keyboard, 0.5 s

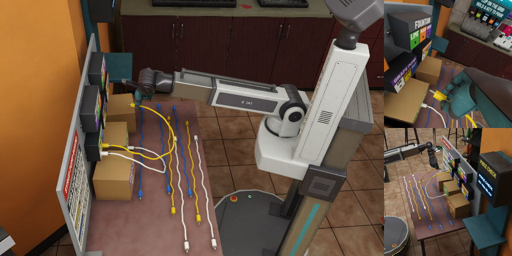R -188 978 1246, -27 96 -8, 8 10 99, 10, tips 15 32 122, 23 58 122, 6 56 124, -8 29 64, -17 31 56. Base. Camera 2095, 4 66 75, 100 -6 0

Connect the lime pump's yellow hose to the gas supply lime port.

> a68 r13 s66 i2 q10 l2 x10
